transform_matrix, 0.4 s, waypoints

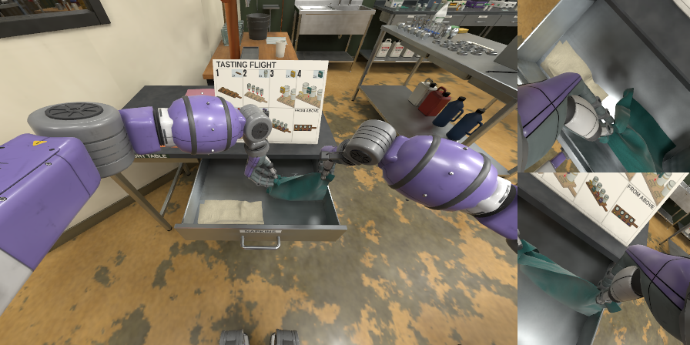R 508 -207 900, -10 0 -100, 100 -1 -10, 0, tips 14 42 126, 22 51 126, 3 50 126, -13 47 122. L 513 -43 881, -7 -67 -74, -8 -74 67, 0, tips 15 -36 125, 22 -49 125, 3 -47 126, -12 -47 122. Base. Head 0 50. Camera 155 0 1331, 64 0 -77, 0 -100 0
right matrix: 0.008 0.995 -0.099 0.508 1.000 -0.008 0.004 -0.207 0.003 -0.099 -0.995 0.900; gripper: 0.000; thumb: 0.014 0.042 0.126; index: 0.022 0.051 0.126; middle: 0.003 0.050 0.126; ring: -0.013 0.047 0.122
left matrix: 0.994 -0.081 -0.074 0.513 -0.109 -0.736 -0.668 -0.043 0.000 0.672 -0.741 0.881; gripper: 0.000; thumb: 0.015 -0.036 0.125; index: 0.022 -0.049 0.125; middle: 0.003 -0.047 0.126; ring: -0.012 -0.047 0.122
base: 0.000 0.000 0.000
head: -0.001 0.871

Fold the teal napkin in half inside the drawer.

right matrix: 0.009 0.987 -0.163 0.482 1.000 -0.008 0.005 -0.207 0.003 -0.163 -0.987 0.871; thumb: 0.016 0.058 0.121; index: 0.021 0.042 0.122; middle: 0.004 0.045 0.124
left matrix: 0.994 -0.081 -0.075 0.490 -0.110 -0.737 -0.667 -0.043 -0.001 0.671 -0.741 0.854; thumb: 0.016 -0.050 0.121; index: 0.020 -0.041 0.122; middle: 0.004 -0.043 0.124; ring: -0.012 -0.048 0.122
